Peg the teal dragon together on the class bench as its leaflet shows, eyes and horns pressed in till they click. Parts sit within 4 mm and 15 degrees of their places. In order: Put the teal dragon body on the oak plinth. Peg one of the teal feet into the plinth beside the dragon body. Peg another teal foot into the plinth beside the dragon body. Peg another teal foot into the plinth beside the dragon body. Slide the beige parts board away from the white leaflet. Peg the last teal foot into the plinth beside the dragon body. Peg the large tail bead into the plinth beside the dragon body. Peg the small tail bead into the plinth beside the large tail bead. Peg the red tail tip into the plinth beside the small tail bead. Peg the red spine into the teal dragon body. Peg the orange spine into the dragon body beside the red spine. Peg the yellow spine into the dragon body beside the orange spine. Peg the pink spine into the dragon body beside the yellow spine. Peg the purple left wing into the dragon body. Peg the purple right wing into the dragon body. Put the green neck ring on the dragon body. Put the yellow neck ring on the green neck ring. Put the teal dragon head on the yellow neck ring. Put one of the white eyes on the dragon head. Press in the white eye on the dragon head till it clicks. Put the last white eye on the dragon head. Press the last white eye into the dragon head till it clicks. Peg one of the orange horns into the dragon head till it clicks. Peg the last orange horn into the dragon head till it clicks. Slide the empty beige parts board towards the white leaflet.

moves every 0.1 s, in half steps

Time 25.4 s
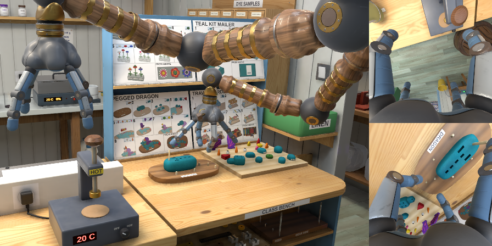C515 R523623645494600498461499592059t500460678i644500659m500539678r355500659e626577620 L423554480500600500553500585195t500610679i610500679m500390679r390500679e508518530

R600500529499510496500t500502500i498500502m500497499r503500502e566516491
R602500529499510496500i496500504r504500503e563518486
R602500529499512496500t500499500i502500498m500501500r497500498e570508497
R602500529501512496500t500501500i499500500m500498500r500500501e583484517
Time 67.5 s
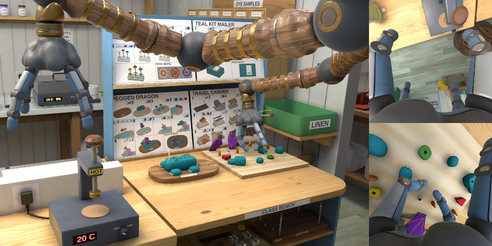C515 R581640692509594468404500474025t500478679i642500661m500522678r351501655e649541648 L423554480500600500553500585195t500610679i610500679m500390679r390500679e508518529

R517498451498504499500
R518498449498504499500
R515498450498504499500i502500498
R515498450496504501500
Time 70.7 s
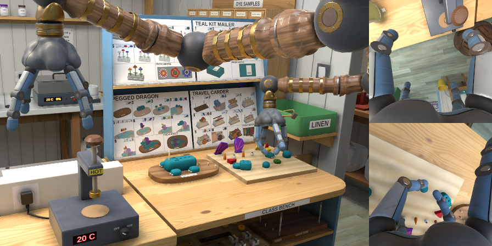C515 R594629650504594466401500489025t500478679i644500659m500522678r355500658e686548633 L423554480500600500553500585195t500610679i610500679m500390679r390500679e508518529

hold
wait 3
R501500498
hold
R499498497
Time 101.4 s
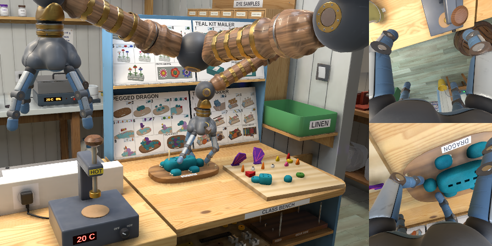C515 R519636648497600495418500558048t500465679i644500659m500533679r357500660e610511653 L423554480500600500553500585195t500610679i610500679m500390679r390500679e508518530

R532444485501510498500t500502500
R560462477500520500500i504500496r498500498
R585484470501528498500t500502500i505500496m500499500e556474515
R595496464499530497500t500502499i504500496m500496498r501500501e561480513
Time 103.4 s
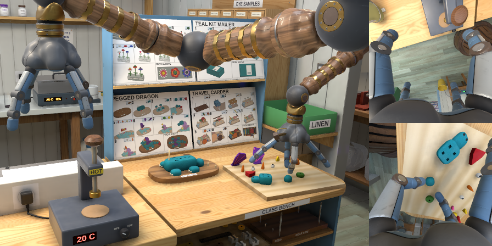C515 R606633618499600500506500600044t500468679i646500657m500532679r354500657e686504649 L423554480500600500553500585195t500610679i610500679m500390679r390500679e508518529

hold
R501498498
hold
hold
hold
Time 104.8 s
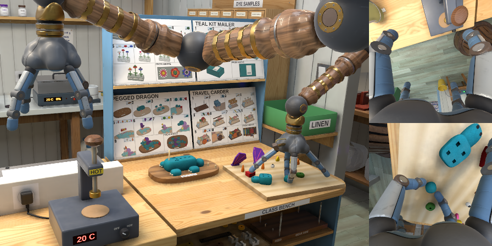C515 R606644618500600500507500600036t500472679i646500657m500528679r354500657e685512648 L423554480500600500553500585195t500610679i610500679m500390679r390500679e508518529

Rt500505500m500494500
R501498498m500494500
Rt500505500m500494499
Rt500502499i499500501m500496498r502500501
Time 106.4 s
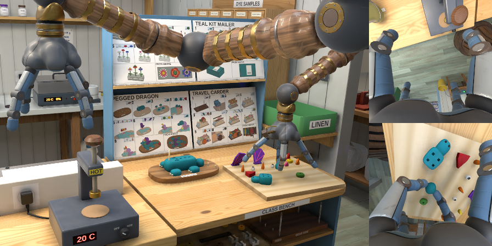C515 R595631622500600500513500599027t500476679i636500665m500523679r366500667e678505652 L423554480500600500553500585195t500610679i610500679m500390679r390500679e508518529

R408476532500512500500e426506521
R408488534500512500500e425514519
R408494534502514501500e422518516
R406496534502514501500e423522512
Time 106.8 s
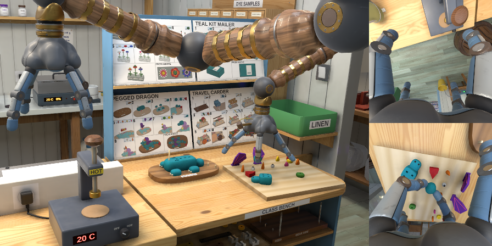C515 R576628629500600499522501598027t500476679i636500665m500523679r366500667e661507656 L423554480500600500553500585195t500610679i610500679m500390679r390500679e508518530

R406498534502512501500e420520509
R408498534501512503500e421518505
R406498534501512503500e418518502
R406498534502512501500e421522499
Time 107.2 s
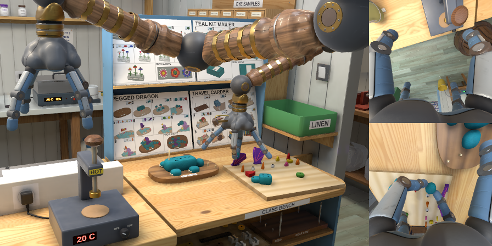C515 R553628639500600499533500595027t500476679i636500665m500523679r366500667e644511657 L423554480500600500553500585195t500610679i610500679m500390679r390500679e508518530

R408502534502512501500e420526494
R413510532501512503500e421528490
R425522527501512503500e426528488
R443530522501510503500e435530486
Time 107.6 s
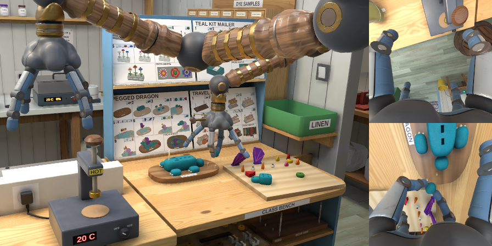C515 R535630645500600499540501591027t500476679i636500665m500523679r366500667e627516656 L423554480500600500553500585195t500610679i610500679m500390679r390500679e508518530

R465532512
R484528505
R498516499
Rt500503499r494500495
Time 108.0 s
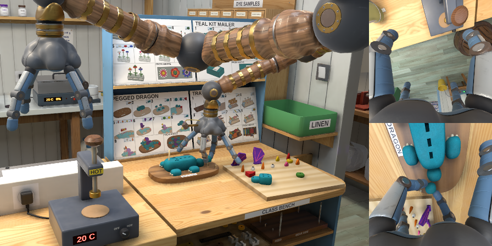C515 R528637648500600499543501590027t500476679i636500665m500523679r366500667e622521654 L423554480500600500553500585195t500610679i610500679m500390679r390500679e508518530

hold
hold
hold
hold
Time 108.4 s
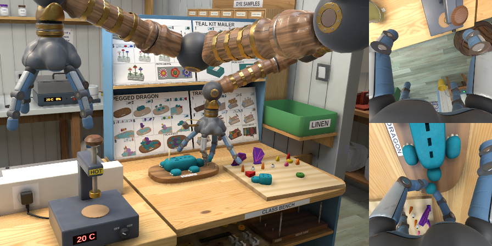C515 R528637648500600500543501590026t500477679i636500665m500523679r365500666e623521654 L423554480500600500553500585195t500610679i610500679m500390679r390500679e508518530

R501498498
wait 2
R501502496
R502506494
R504506495
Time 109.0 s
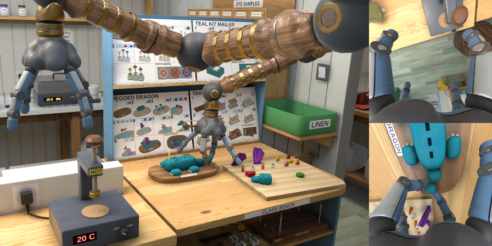C515 R528638648500600499543501590026t500477679i636500665m500523679r365500666e622521654 L423554480500600500553500585195t500610679i610500679m500390679r390500679e508518530

R503504497
R503504499
R503506499
hold
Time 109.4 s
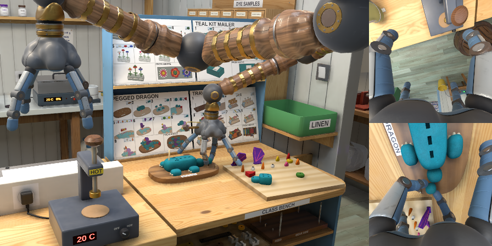C515 R528640648499600499543501590026t500477679i636500665m500523679r365500666e623522653 L423554480500600500553500585195t500610679i610500679m500390679r390500679e508518530

R501500496
hold
hold
hold
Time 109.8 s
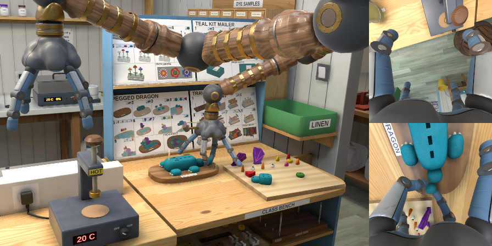C515 R528640648500600500543501590026t500477679i636500665m500523679r365500666e623523653 L423554480500600500553500585195t500610679i610500679m500390679r390500679e508518530

R501502498
R501508498
R501508496
R501506496
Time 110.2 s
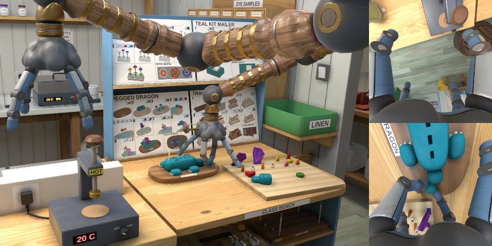C515 R528642648500600499543501590026t500477679i636500665m500523679r365500666e622524653 L423554480500600500553500585195t500610679i610500679m500390679r390500679e508518530

hold
R501498498
hold
hold
R501498498t500501499r496500497
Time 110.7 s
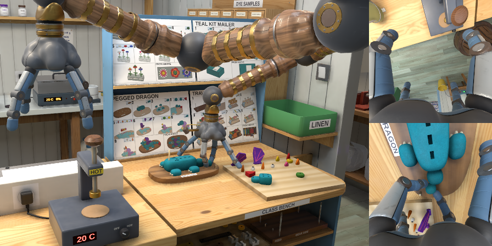C515 R528642648500600500543501590026t500477679i636500665m500523679r365500666e622524653 L423554480500600500553500585195t500610679i610500679m500390679r390500679e508518530

Rt500501500m500499500r498500499
Rt500499500m500501500r499500500
Rt500499500m500502500r501500501
Rt500498500m500503500
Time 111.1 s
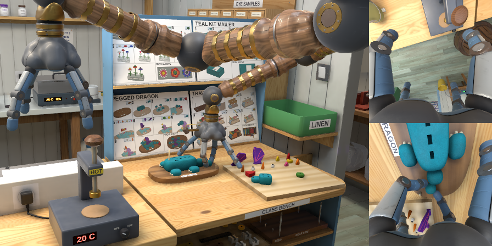C515 R528642648500600500543501590029t500476679i636500665m499524679r364500666e622524653 L423554480500600500553500585195t500610679i610500679m500390679r390500679e508518530

Rt500497500m500503500
R501500496t500495500i502500499m500505500r498500499
R501496496i505500496r494500495
R501476496i507500495r493500494e495486503
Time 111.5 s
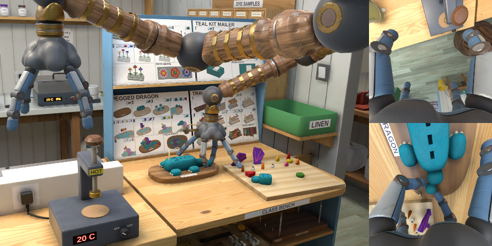C515 R528642648500600500543501590038t500471679i639500663m500529679r362500665e622524653 L423554480500600500553500585195t500610679i610500679m500390679r390500679e508518530

R501456496500498500500i506500495e500474506
R511442491501488498500i505500496e503464509
R526438483501476496500r495500496e511458512
R551454472500458494500i504500496e524460512
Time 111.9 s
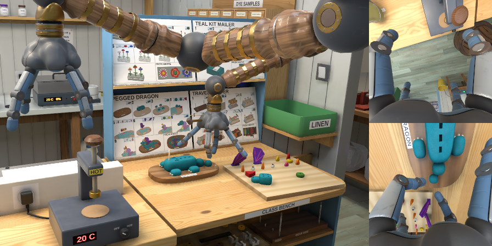C515 R531631647500600500534499594039t500471679i644500660m500529679r360500663e625515655 L423554480500600500553500585195t500610679i610500679m500390679r390500679e508518530

R573478460501444490500i503500497r495500496e522466509
R583494455501438490500r495500496e523472507
R584500451501436490500i503500497e519472506
R584500453502438488500
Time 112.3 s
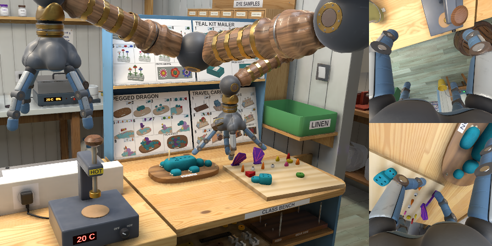C515 R551629636507600504483497598039t500471679i644500660m500529679r355500659e633507658 L423554480500600500553500585195t500610679i610500679m500390679r390500679e508518530

R579502453502440488500
R569510459499446489500
R559514466499454491500e496486501
R544516474500466492500e489490501
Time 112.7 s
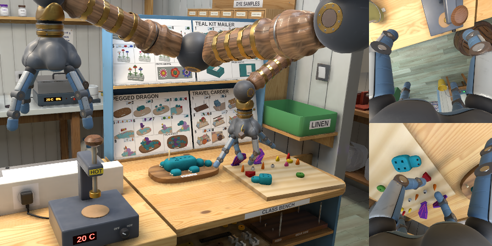C515 R565631629511599508446499584039t500471679i644500660m500529679r356500659e636503658 L423554480500600500553500585195t500610679i610500679m500390679r390500679e508518530

R529516482502476494500
R516510490
hold
R501498496498500499500
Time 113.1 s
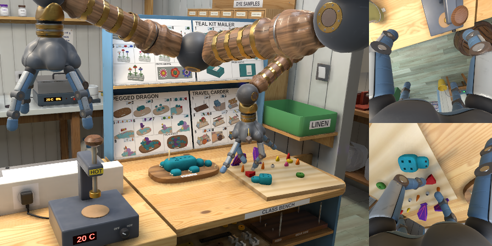C515 R568633627512599510440500580039t500471679i644500660m500529679r356500659e636503658 L423554480500600500553500585195t500610679i610500679m500390679r390500679e508518530

hold
hold
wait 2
R501512498
R503526499502502501500
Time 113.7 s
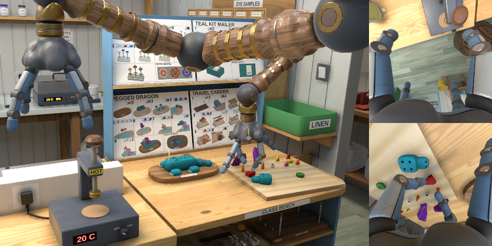C515 R568634627512599509440500580039t500471679i644500660m500529679r356500659e636504658 L423554480500600500553500585195t500610679i610500679m500390679r390500679e508518530

R503534497
R503536499t500503500i502500498m500497500
R501530498500502500500t500505500m500495500e487524496
R501520496e484512497
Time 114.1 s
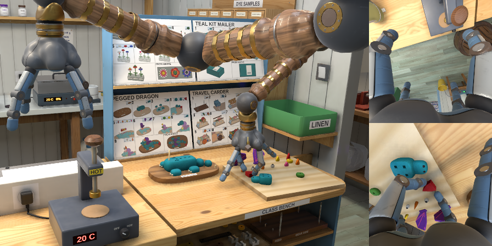C515 R568642627512599509441500581035t500473679i643500660m500528679r356500659e635510657 L423554480500600500553500585195t500610679i610500679m500390679r390500679e508518530

R501508498t500505500i503500497m500495500e492510498
R501502496t500505500m500495500e496506499
Rt500505500m500495500e494500500
Rt500501499i503500497m500496498r499500499
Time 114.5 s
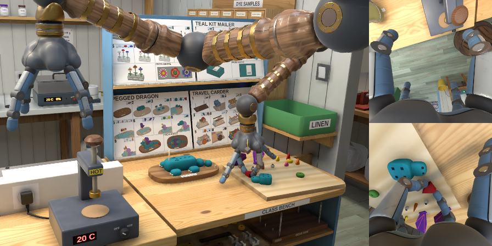C515 R568643627512599509441500581027t500478679i642500661m500524680r356500659e634510657 L423554480500600500553500585195t500610679i610500679m500390679r390500679e508518530

Ri501500499r501500501
Rr502500502
R501498498t500502499i500500499
hold
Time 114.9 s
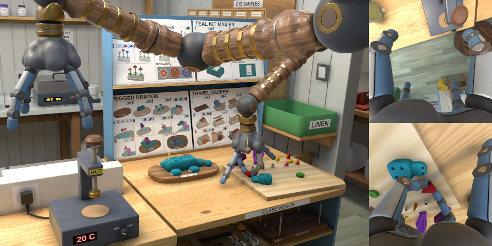C515 R568644627512599509441500581026t500477679i640500663m500523679r357500661e634510657 L423554480500600500553500585195t500610679i610500679m500390679r390500679e508518530

R501494498i501500499m500499499r502500501
R498476499
R494456500500502500500
R481444507500520500500m500497499r504500503
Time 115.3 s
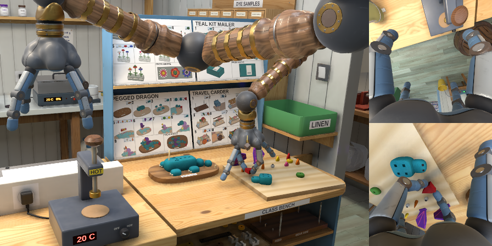C515 R568639628512599509442500581026t500477679i637500666m500523678r360500662e635507658 L423554480500600500553500585195t500610679i610500679m500390679r390500679e508518530

R469444511500540500500
R461456517501556498500e485496500
R453468523501566498500e480508498
R449480524500568500500e480522496
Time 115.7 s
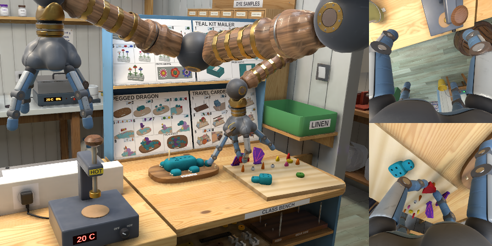C515 R561630631515599505472500596026t500477679i637500665m500523679r363500665e633505658 L423554480500600500553500585195t500610679i610500679m500390679r390500679e508518530

R446490525500568500500e475528494
R446494525500568500500e473528494
R446496525502568501500e471526493
R448502526502568501500e471532491
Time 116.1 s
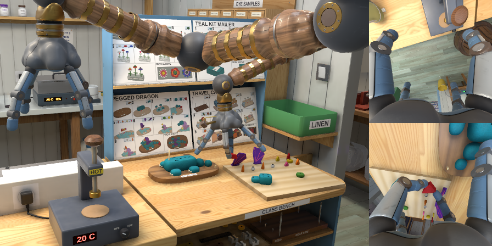C515 R547628638516599495531500595026t500477679i637500665m500523679r364500665e629511657 L423554480500600500553500585195t500610679i610500679m500390679r390500679e508518530

R449506524502568501500e468532490
R454520521501568503500e472538489
R461530519501562503500e479544487
R474534511501536503500e479538487
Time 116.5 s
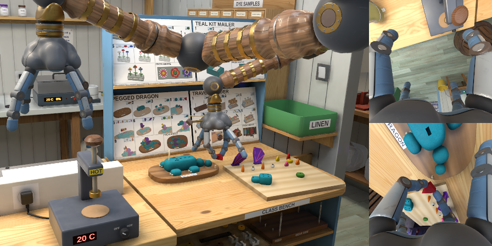C515 R536632643511599488575499567026t500477679i637500665m500523679r364500665e624519654 L423554480500600500553500585195t500610679i610500679m500390679r390500679e508518530

R489532503502510501500e480526490
R498520499502500501500e485516493
hold
hold
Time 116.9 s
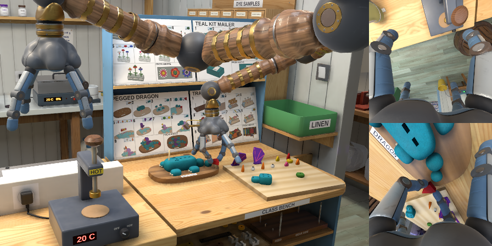C515 R534637644511599488578499563026t500477679i637500665m500523679r364500665e622522653 L423554480500600500553500585195t500610679i610500679m500390679r390500679e508518530

hold
hold
hold
hold
R501500496501500503500
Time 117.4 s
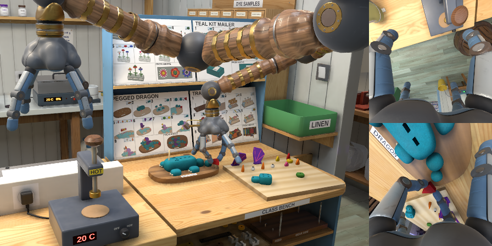C515 R534637644510599488578500563026t500477679i637500665m500523679r364500665e622522653 L423554480500600500553500585195t500610679i610500679m500390679r390500679e508518530

R501504496501498504500
R504506495
R503506497499500502500
R503504497
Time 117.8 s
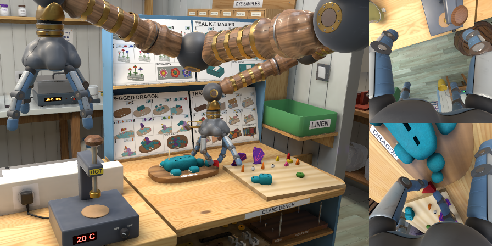C515 R535639644508599488577501564026t500477679i637500665m500523679r364500665e623523653 L423554480500600500553500585195t500610679i610500679m500390679r390500679e508518530

R503504497
R501502498
hold
hold
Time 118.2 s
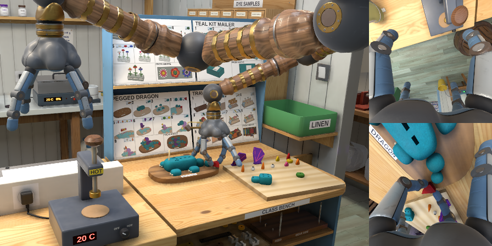C515 R535640644508599488577501564026t500477679i637500665m500523679r364500665e624524653 L423554480500600500553500585195t500610679i610500679m500390679r390500679e508518530

hold
hold
R501502498
R501508498
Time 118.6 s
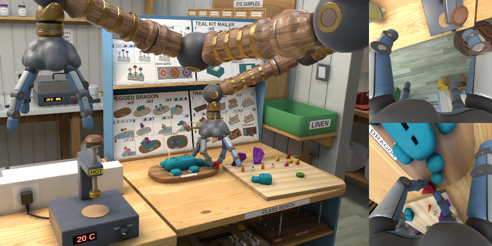C515 R535640644508599488577501564026t500477679i637500665m500523679r364500665e624524653 L423554480500600500553500585195t500610679i610500679m500390679r390500679e508518530

R501508496
R501506496
hold
hold
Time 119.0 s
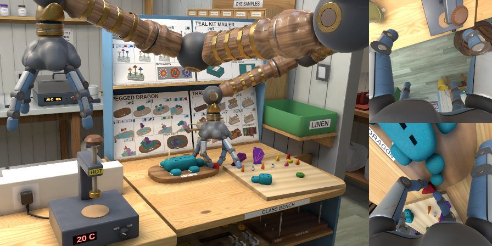C515 R535642644508599488577501564026t500478679i637500665m500523679r364500665e623525653 L423554480500600500553500585195t500610679i610500679m500390679r390500679e508518530

hold
Ri502500498m500499500
R501500498t500499500i501500500m500499500
Rm500501500
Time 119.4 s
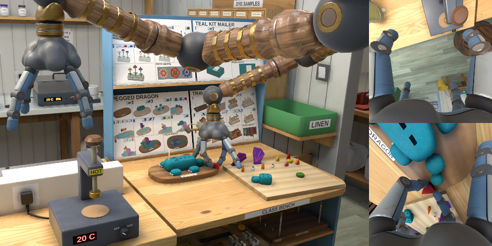C515 R535642644508599488577501564027t500477679i636500666m499523679r364500665e623525653 L423554480500600500553500585195t500610679i610500679m500390679r390500679e508518530

Rt500498500m500502500
Rt500497500i500500501m500503500
R501494496t500497500i497500502m500503500
R501476496t500496500i502500499m500503500r497500498
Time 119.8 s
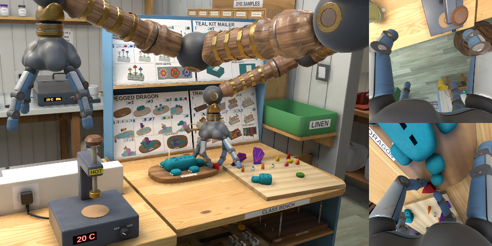C515 R535641644508599488577501564033t500474679i632500669m499526679r364500665e623525653 L423554480500600500553500585195t500610679i610500679m500390679r390500679e508518530

R504454499500498500500i506500495r494500495e498474508
R523442507500488500500i507500495m501502500r493500495e515460513
R545438516501476503500i505500496r494500495e537458516
R566444525501464503500i505500496e560458515
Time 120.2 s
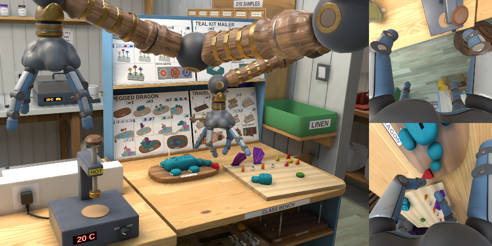C515 R542629647508599490568502573037t500472679i637500665m500528679r356500659e630517656 L423554480500600500553500585195t500610679i610500679m500390679r390500679e508518530

R580452531501458503500t500503500i509500492m500497500r497500498e565460512
R588468534499458504500t500505500m500495500e571468507
R591482537499458504500e577472503
R595492538501458503500t500505500m500495500e576476498
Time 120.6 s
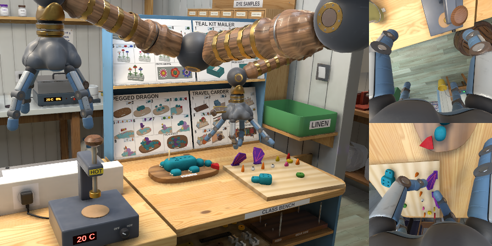C515 R561623655507600494540503592028t500476679i642500661m500524679r355500658e648508658 L423554480500600500553500585195t500610679i610500679m500390679r390500679e508518530

R595496538501458503500t500501500m500499500e571482495
R593498537501458503500t500502499i502500498m500497498r501500501e574478491
R596498536501458503500t500502500i504500496m500498500r499500499e571480488
R595498538501456503500t500502499i503500497m500497499r500500499e572482485
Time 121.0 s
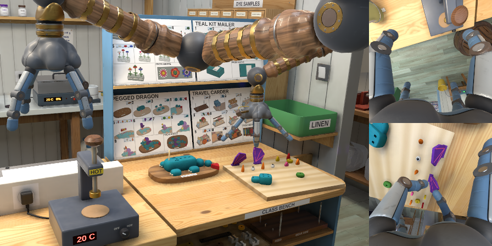C515 R580623663506600497511503599023t500478678i641500662m500521678r356500659e667502655 L423554480500600500553500585195t500610679i610500679m500390679r390500679e508518529

R595498538501456503500i502500498r501500501e570478482
R593498537501458503500t500501500i505500496m500499500r498500498e565480480
R594502535501458503500t500501500i504500496m500498499r497500498e566486476
R592512535501458504500i503500498r499500499e562490475
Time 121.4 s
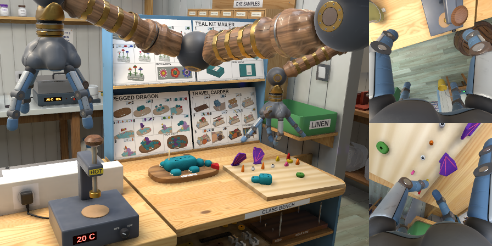C515 R603624673504600500473501596020t500480678i642500661m500519678r356500660e684497650 L423554480500600500553500585195t500610679i610500679m500390679r390500679e508518529

R587524535501460504500i500500499r501500501e556500475
R575530529503464503500i504500496m500500501r498500498e542510479
R560532523503470503500i501500499m500499500r501500500e528512485
R545526516502476501500i498500502r501500501e516516490
